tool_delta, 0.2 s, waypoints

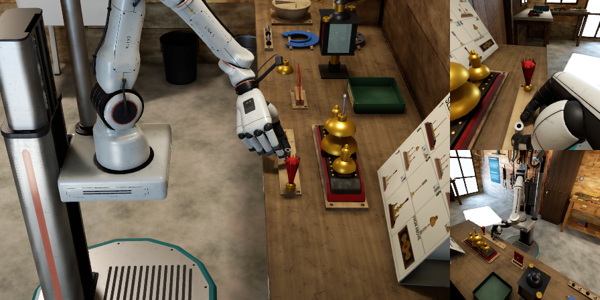R 160 1001 1456, 54 84 -8, -16 0 -99, 13, tips 22 43 177, 22 92 178, 9 62 105, -14 57 94, -30 55 84. Base. Camera 1040, -1 57 82, 100 1 0

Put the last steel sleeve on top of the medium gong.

R503500507500500500493t500505500i500495500m500500500r500500499l501500500 B500500500
